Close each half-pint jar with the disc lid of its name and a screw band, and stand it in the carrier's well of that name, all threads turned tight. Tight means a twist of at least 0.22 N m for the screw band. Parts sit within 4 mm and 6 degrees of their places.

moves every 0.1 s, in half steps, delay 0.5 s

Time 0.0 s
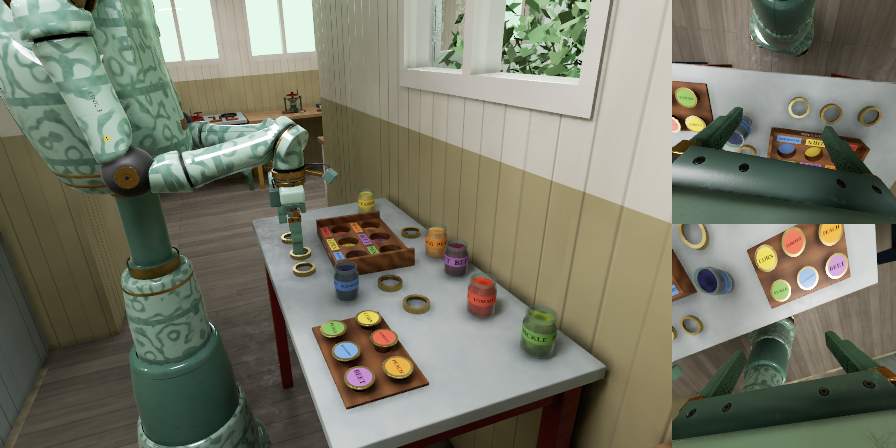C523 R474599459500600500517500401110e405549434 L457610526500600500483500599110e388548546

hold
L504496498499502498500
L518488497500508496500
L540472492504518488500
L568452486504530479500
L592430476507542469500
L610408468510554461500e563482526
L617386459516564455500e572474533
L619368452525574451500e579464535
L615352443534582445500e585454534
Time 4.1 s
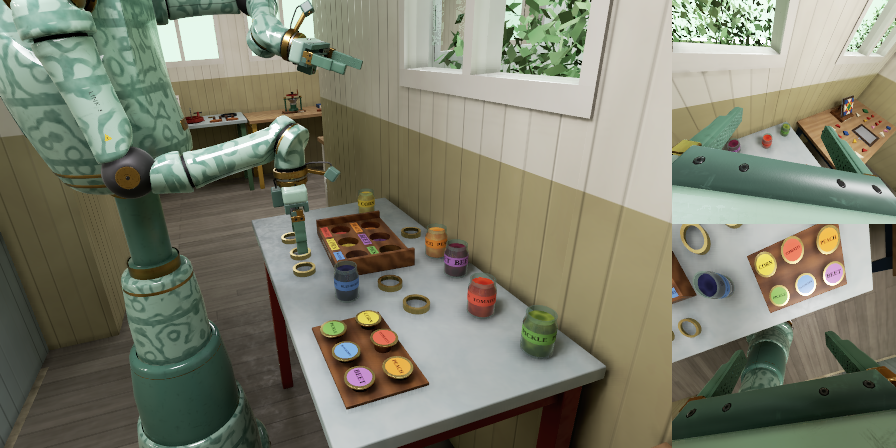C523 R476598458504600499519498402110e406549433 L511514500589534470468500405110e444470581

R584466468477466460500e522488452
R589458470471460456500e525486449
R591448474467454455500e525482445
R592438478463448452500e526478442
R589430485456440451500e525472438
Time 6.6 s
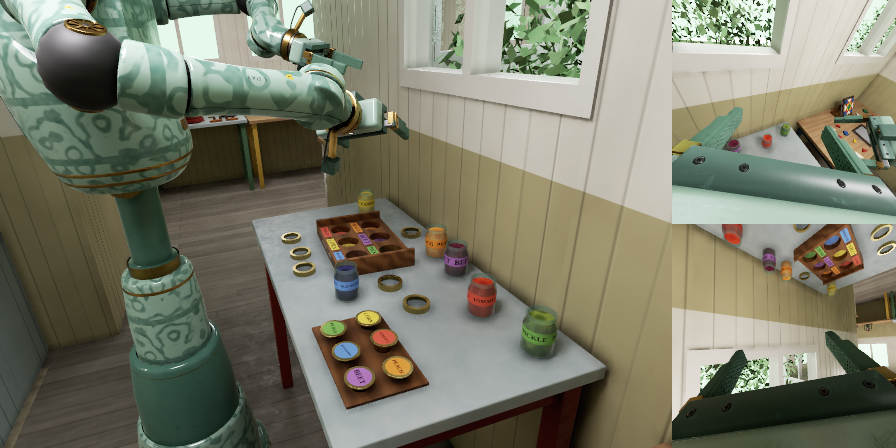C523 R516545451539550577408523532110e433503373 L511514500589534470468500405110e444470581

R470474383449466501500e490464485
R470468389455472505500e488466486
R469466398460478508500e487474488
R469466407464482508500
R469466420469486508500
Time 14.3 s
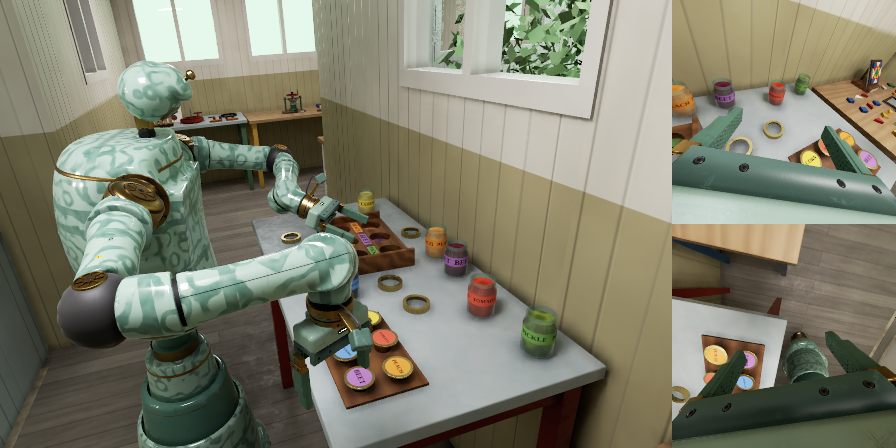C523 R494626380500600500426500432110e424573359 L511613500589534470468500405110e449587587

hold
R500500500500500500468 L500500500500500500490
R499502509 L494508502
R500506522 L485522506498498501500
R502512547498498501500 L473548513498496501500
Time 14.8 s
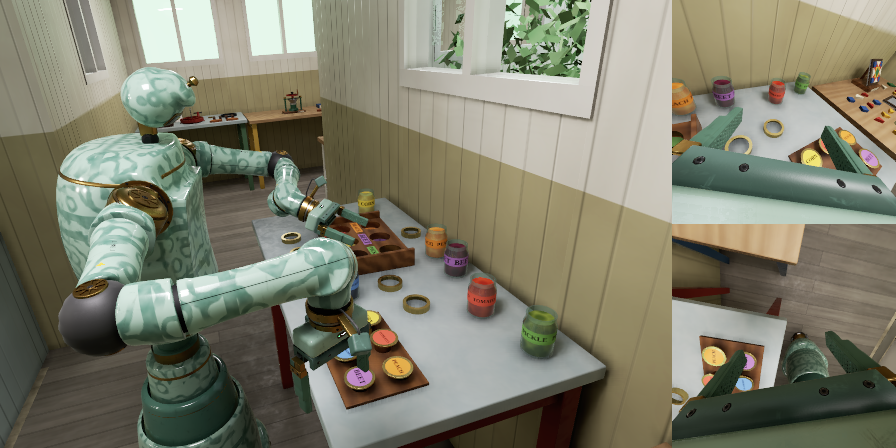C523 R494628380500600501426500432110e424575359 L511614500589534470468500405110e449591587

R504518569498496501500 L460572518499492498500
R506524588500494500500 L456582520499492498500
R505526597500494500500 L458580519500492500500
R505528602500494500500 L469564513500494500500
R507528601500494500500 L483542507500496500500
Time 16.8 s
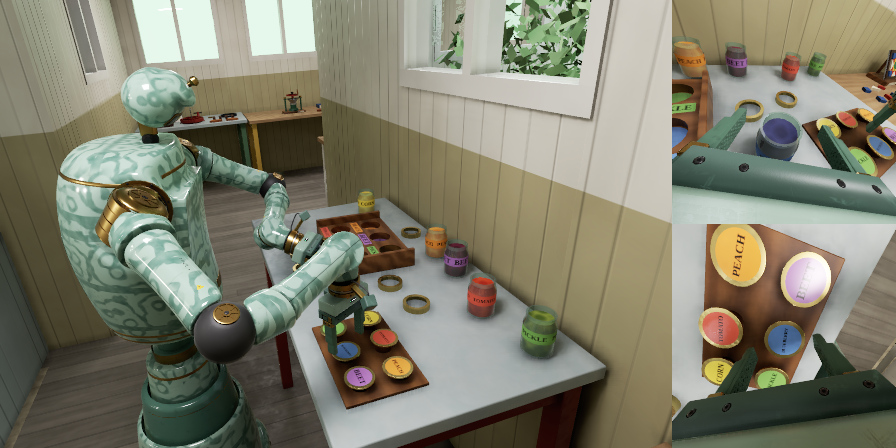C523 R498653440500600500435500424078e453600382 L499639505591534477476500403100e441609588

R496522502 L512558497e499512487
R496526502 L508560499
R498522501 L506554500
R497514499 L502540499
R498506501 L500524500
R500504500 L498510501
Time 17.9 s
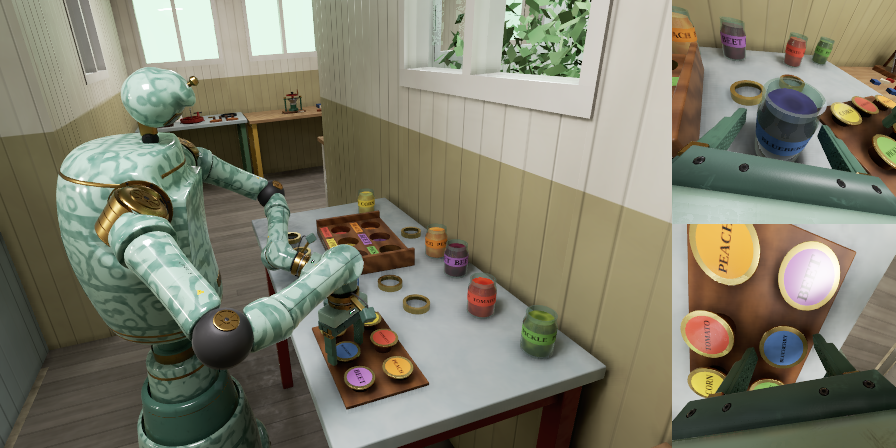C523 R497660440500600500435500424078e452603383 L502656504591534477476500403100e439614584

hold
hold
R500498500500500500491
hold
hold
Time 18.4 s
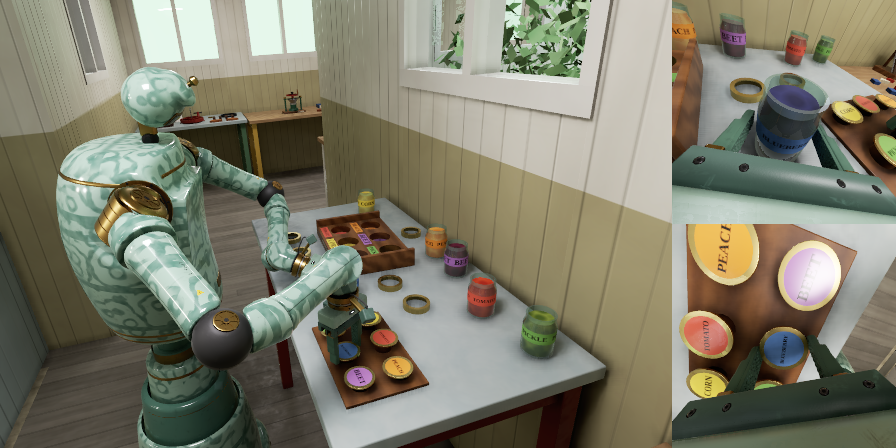C523 R497660440501600500435500424062e451603383 L502656504591534477476499403067e439615584

R498500501
hold
hold
hold
L498496501
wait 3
R500484500 L497484499
R498466501 L499468498500502500500
R499438503500498500500 L507450495500510500500
R500414506501496502500 L515432490499518498500
R502398514501496502500 L523412482501526497500
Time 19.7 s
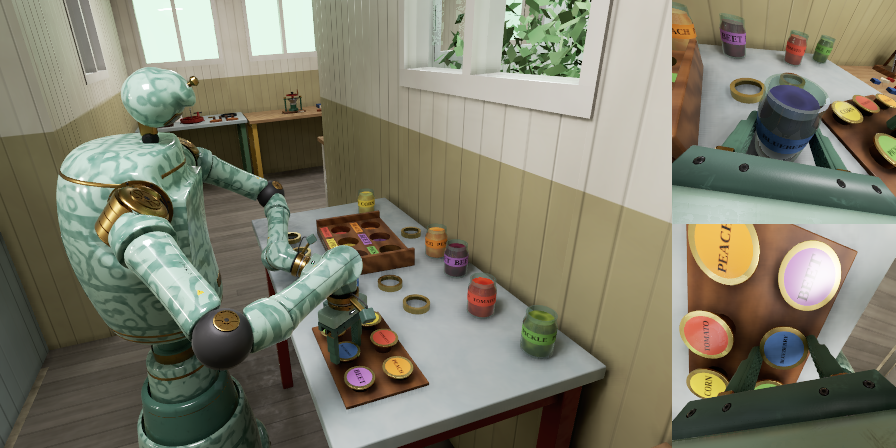C523 R497660440500600500435500424062e451603383 L502656504591534477476500403066e439614584

R502394521500496500500 L527402481502530499500
R505396533500496500500 L525406481500528500500e526404522
R507400545501494502500 L520420485500524500500
R511406558501494502500 L513444490500518500500
R513412568e550436553 L509464494499510498500
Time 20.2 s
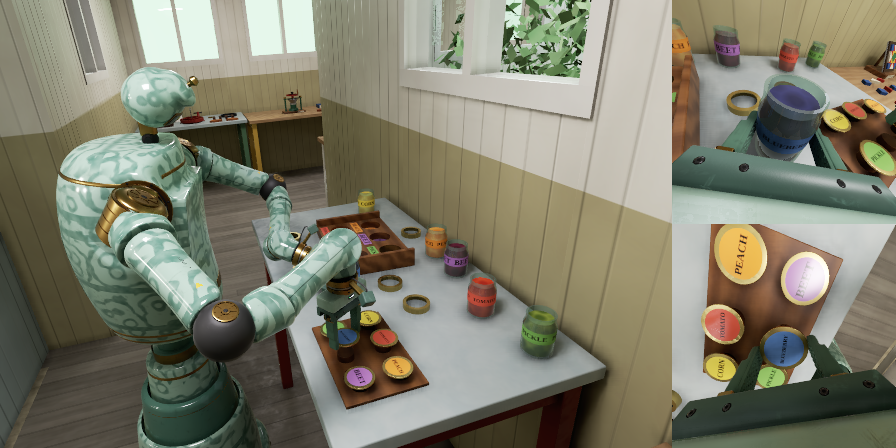C523 R497648440500600500436500423062e454597382 L504647503589534471469499405066e442608587

R515426578502496499500e547440563 L504482498499504498500
R516434586502494499500e544444571
R516444593e539448581
R518452598502496499500
R520456602502496499500
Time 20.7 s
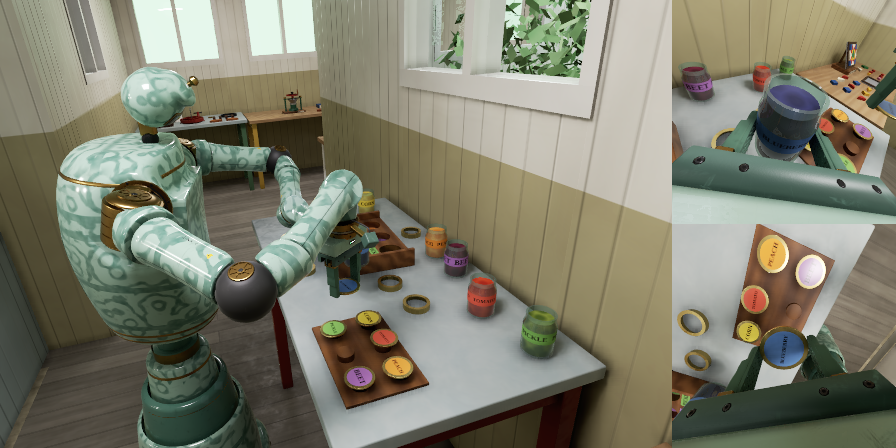C523 R499621450500600500439500420062e464584389 L510625499580535451448500414066e447587592

R519462600502494499500 L497498499500502500500
R519466596
R517476590501496497500
R513494570501496497500
R507512545e504512546
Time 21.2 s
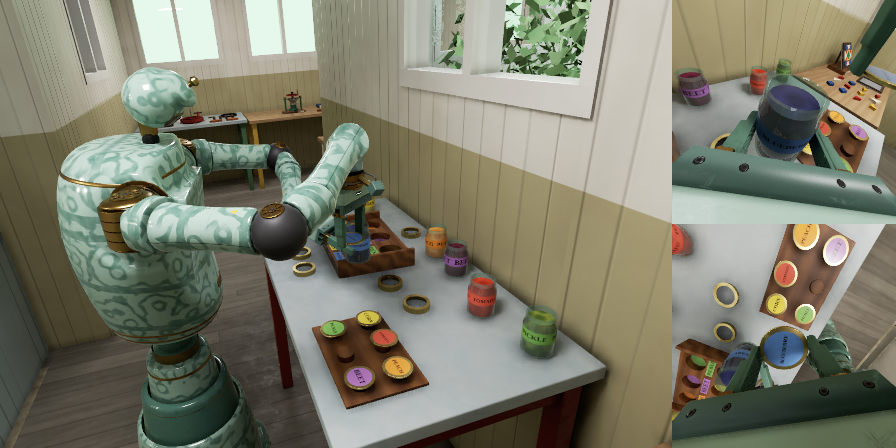C523 R504605473499600500443500418062e475569409 L511623498580534450447500415066e448585592

R504522520502498499500
R502524506
R500516500
hold
hold
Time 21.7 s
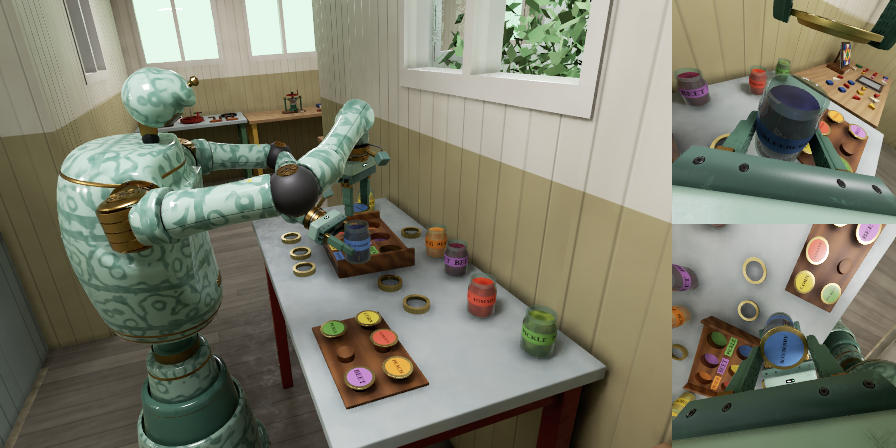C523 R508598497500600500446499416062e478561433 L511623498579534449446500416066e448585592

hold
R499500498
hold
R498500496
hold
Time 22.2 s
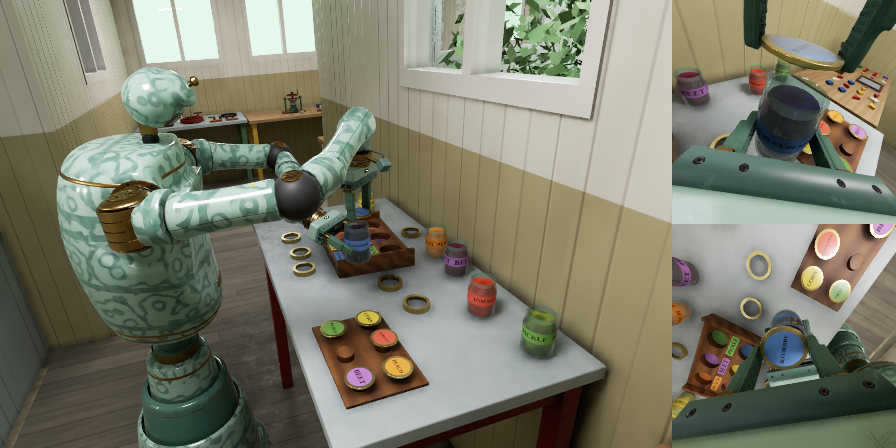C523 R509602500500600500447500415062e479565435 L511623498579534449446500416066e448585592

hold
hold
R494506500
R489516500499500498500
R488524498
R488526498
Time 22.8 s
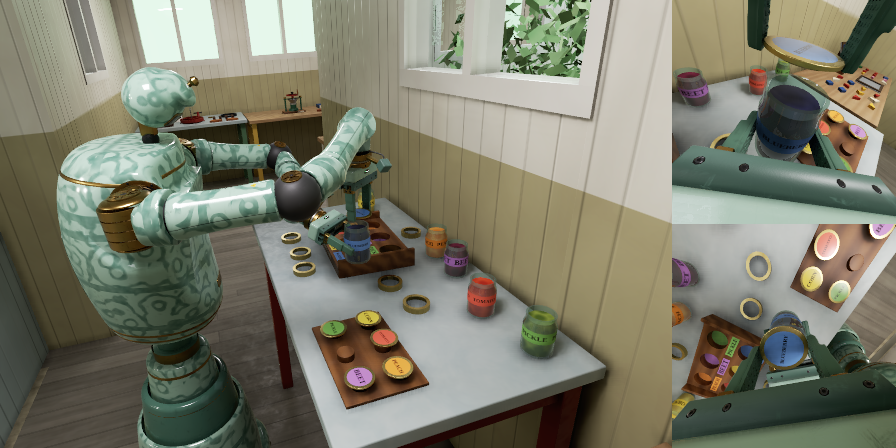C523 R509603499500600500447500415062e479565434 L511623498579534449446500416066e448585592

R493522499
R497514499
R499508498
R497506499
hold
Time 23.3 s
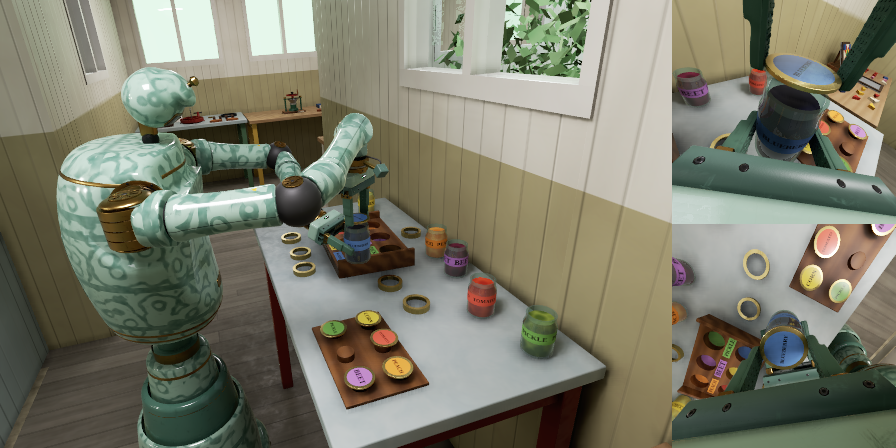C523 R507607499501600500447501415062e479567433 L511623498579534449446500416066e448585592

R498504501498500501526
hold
hold
hold
hold
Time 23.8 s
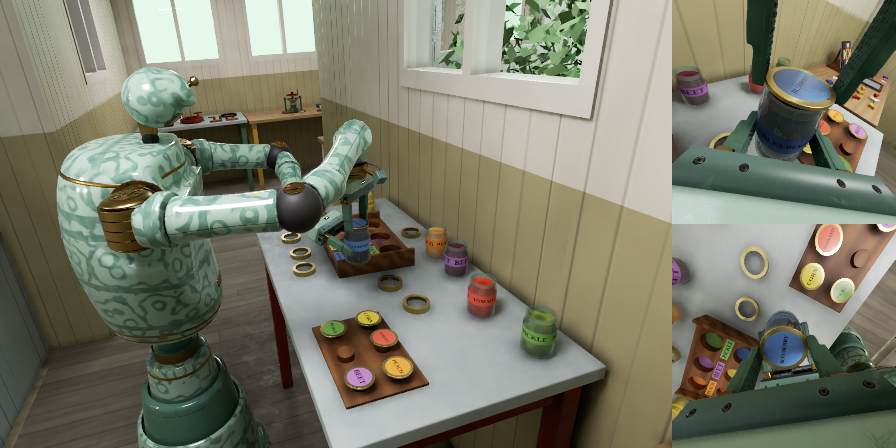C523 R507609499501600501447501416062e479570432 L511624498579535449446499416066e448585592

L498498501
hold
hold
hold
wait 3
R496482500
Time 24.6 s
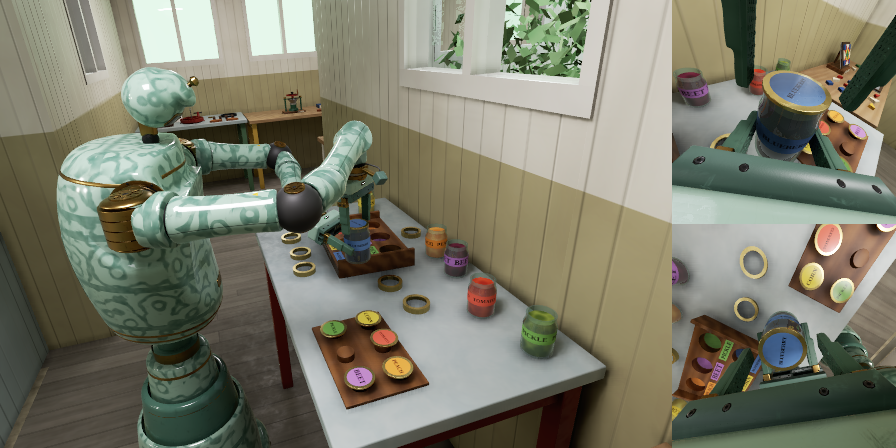C523 R507610499500600500447500415088e479570433 L511623498579534449446500416066e448585592

R496468502
R496464502
R496470500
R497482499
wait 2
B500501500
B503508504
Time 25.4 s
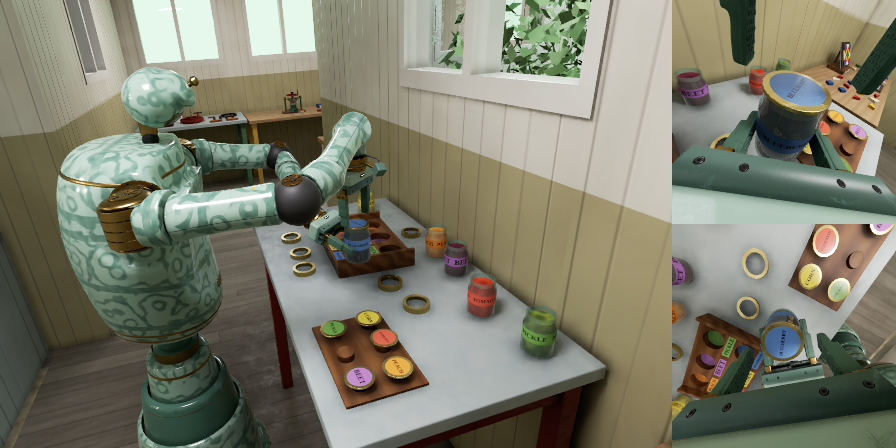C523 R506604499501600500447500415088e479566433 L511623498579534449446500416066e448585592

B507521512
B511536520
B514548526
R497498510 B515554529
B515555529
B514550527
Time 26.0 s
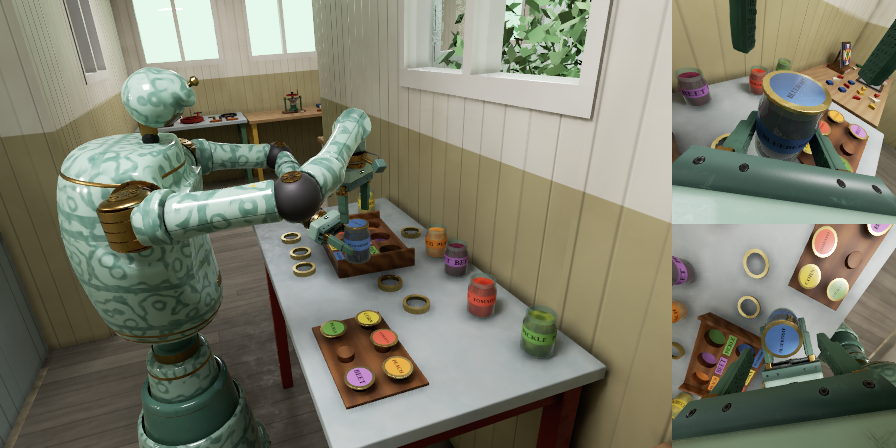C523 R506603500500600500447500415088e479565435 L511623499579534450446500416066e448585594

B512540522
B508527515
B504512506
hold
hold
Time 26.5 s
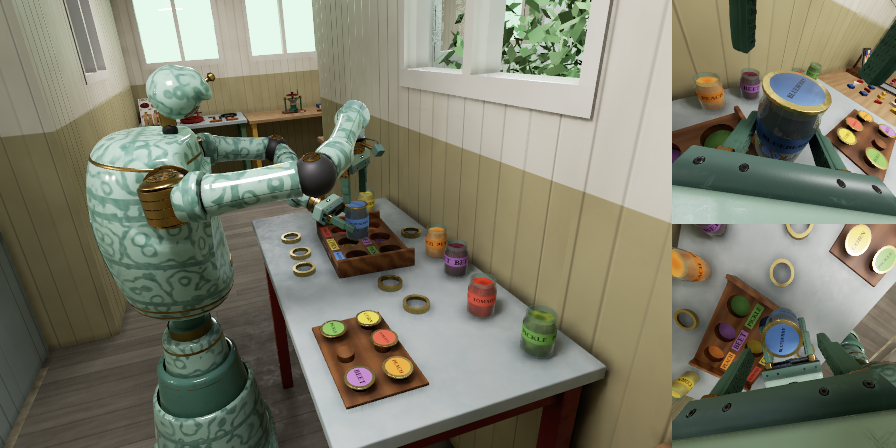C523 R507603538500600500455500411088e486565470 L512623538583534457454500411066e440585625

hold
hold
hold
hold
hold
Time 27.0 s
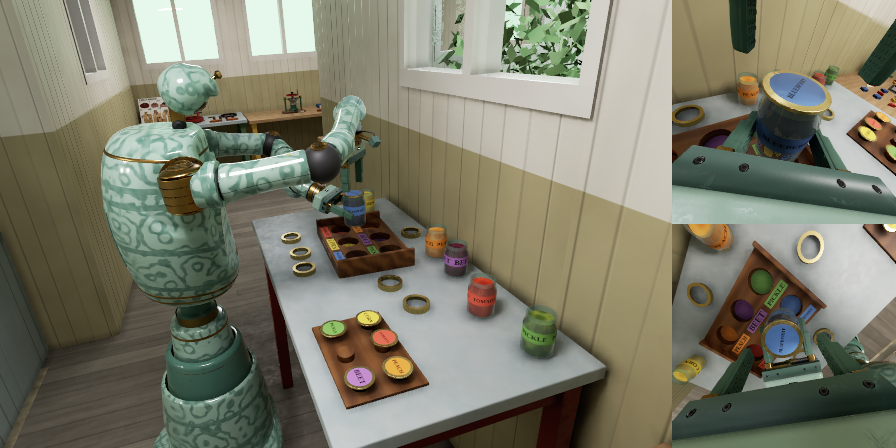C523 R507603557500600500459500409088e489565488 L511623556585534461458500409066e435585641

R493486499500498500500 L501498513500498500500
R481476495500496500500 L505498528500494500500
R451482485500492500500 L510496552499488498500
R424496477500488500500 L513496568499484498500
R405512469500488500500 L514498576500482500500
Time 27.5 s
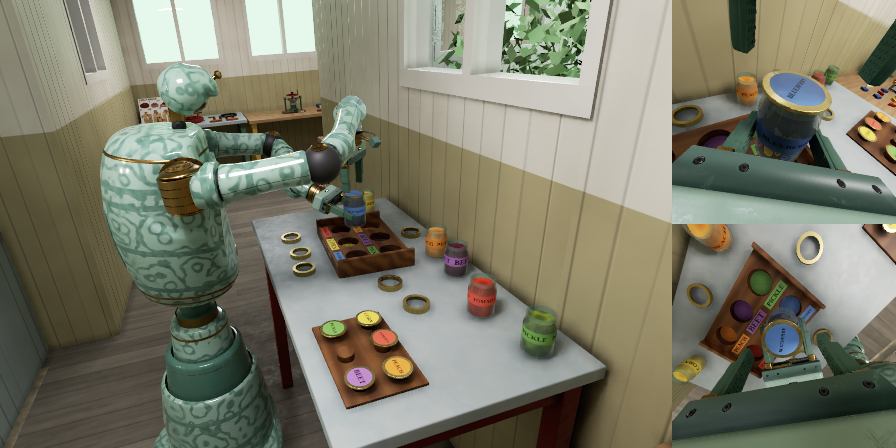C523 R507603556500600500459500409088e489565487 L511623556585534461458500409066e436585640

R398528468500488500500e504536468 L513498568500484500500
R401546469499488503500e504552477 L511498547500488500500
R409562472499488503500e501560487 L507498527502492499500
R423580475499486503500e498566490 L503496514
R440592479498486501500e495570487 L500496506
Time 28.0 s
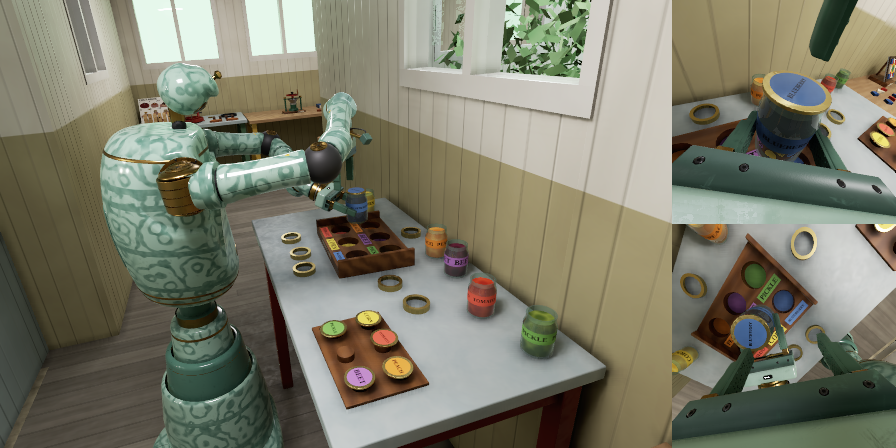C523 R498600554501600500464500407088e489564483 L513623566588534467465500406066e432585645

R455602486498488501500e491572489
R468608489501488502500e488572486
R479612491501488502500e486568486
R487610495500488500500e487550488
R492600497500490500500
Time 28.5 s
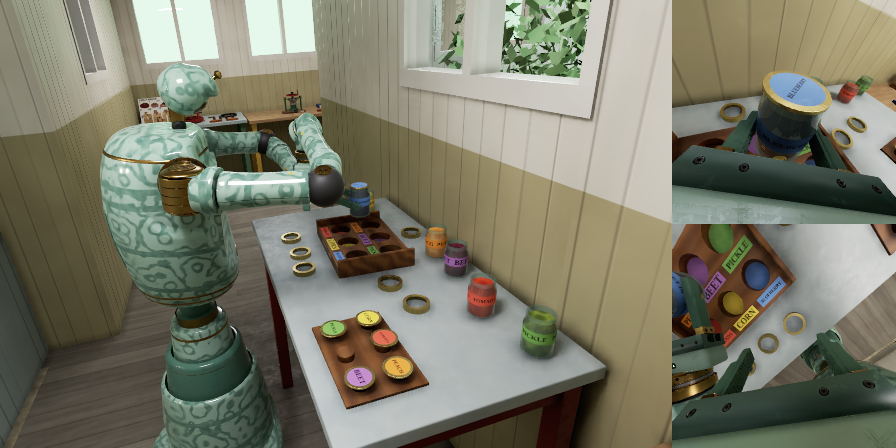C523 R474614546501600500475501403088e490577477 L516623577591535476474500403066e428584648

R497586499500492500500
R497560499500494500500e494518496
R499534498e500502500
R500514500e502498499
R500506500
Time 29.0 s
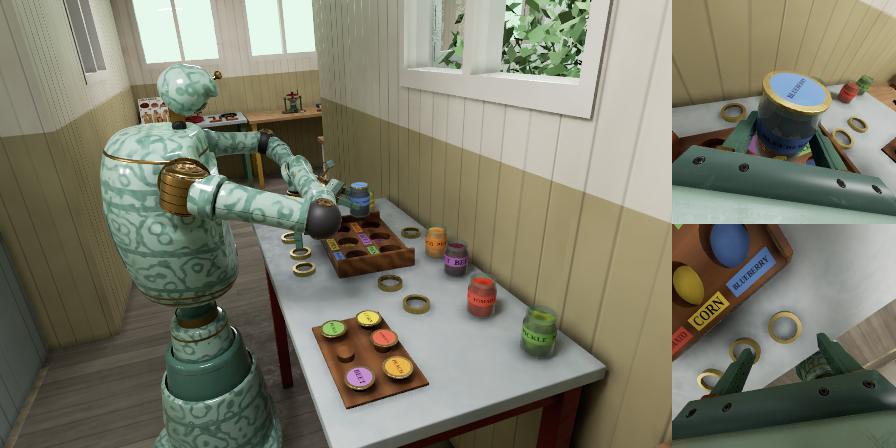C523 R467642544500600500486500401088e487594474 L516624578591535476474500403066e428584649

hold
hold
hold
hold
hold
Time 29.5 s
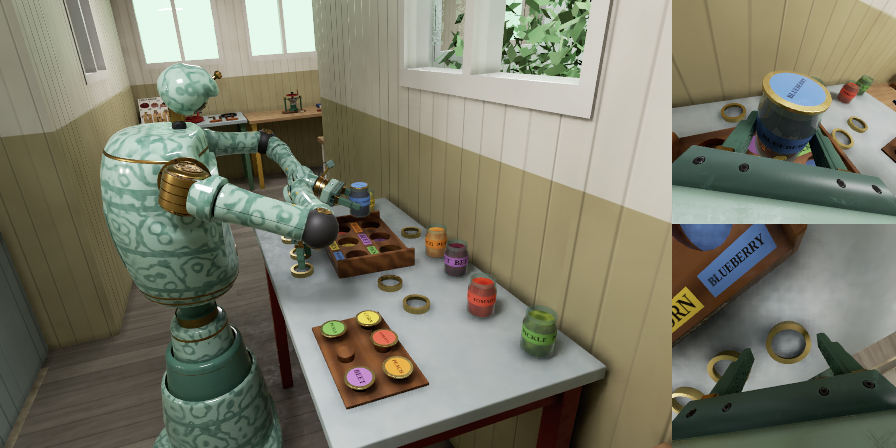C523 R466656543500600500490500400088e485599473 L516624578591535476474500403066e428584648

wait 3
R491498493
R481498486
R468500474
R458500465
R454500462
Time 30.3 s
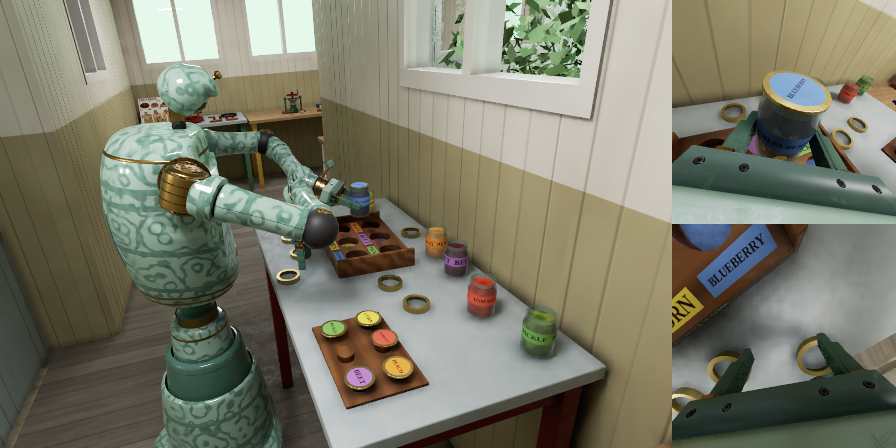C523 R466657544500600500490500400088e485599473 L516623578591535476474500403066e428584649

R458500465
R471500475e502492488
R481500486e503486497
R491500493
hold
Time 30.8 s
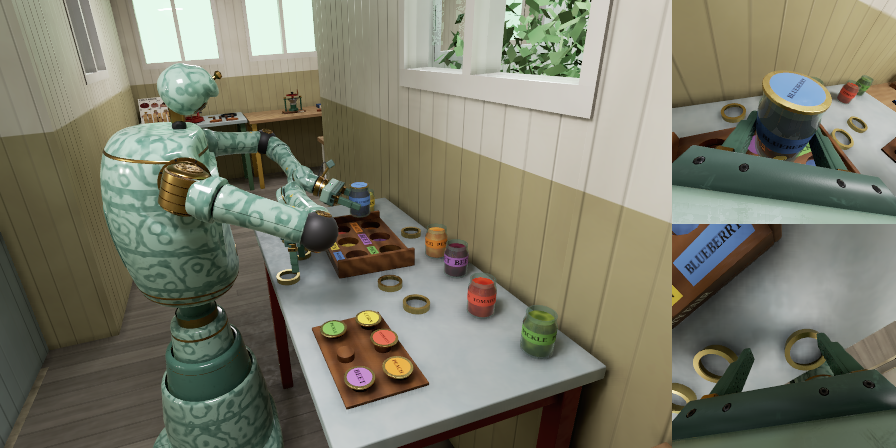C523 R461657539500600500490500400088e485599469 L516623578591535476474500403066e428584649

R497500497
hold
hold
hold
R500506500
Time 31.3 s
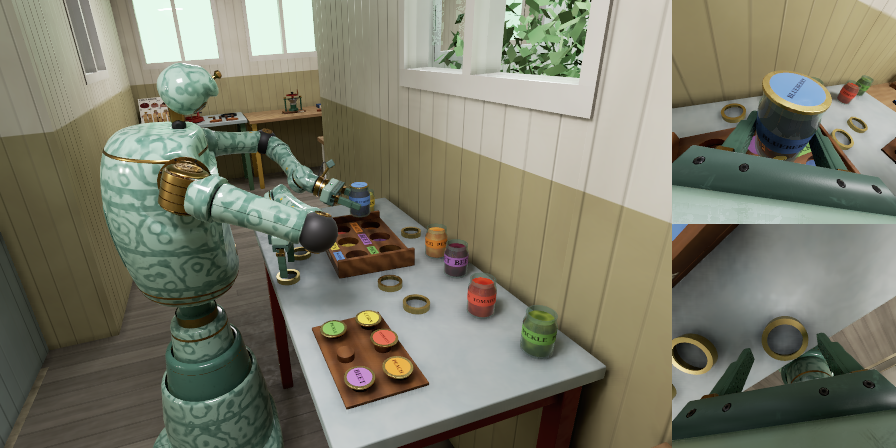C523 R454657533500600500490500400088e485598467 L516623578591535476474500403066e428584648

R500516500
R498526501
R497532499499500498500
R499528498
R500516500
R498506501
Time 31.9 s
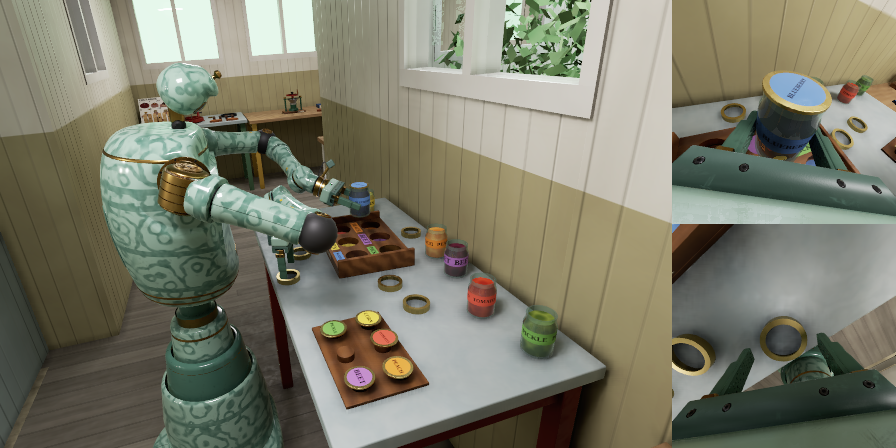C523 R454658533500600500490500400088e484598466 L516623578591535476474500403066e428584648

R497504499
hold
hold
R500498500500500500472
hold
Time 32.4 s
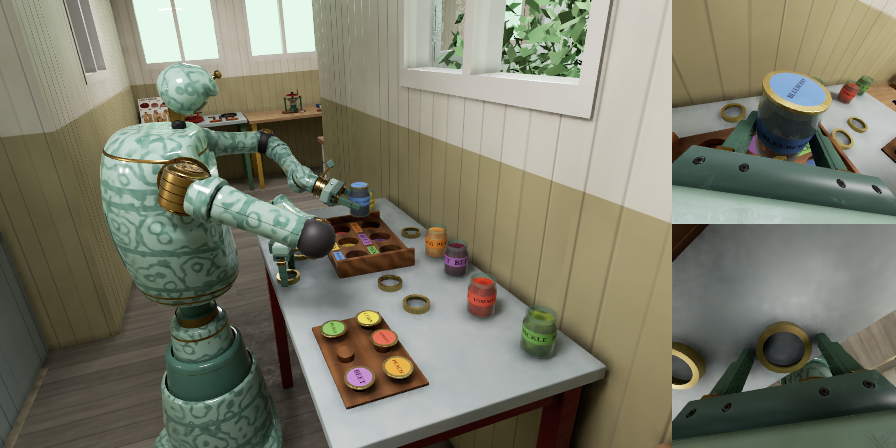C523 R454664533500600500490500400088e483602466 L516623578591535476474500403066e428584648

hold
hold
hold
hold
R497486499
